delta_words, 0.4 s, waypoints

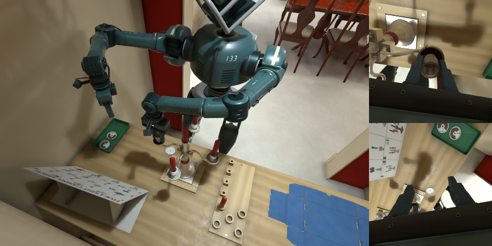R -302 600 580, -1 100 0, -30 -1 95, 66. L -107 723 524, 4 100 -2, -90 4 44, 30. Base. Camera 961, 1 77 64, 100 -1 0

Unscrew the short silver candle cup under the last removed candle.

R left 1 down 1 ccw 1 L down 1 tipnear 2 ccw 52 tipleft 1 close 8 B499500500
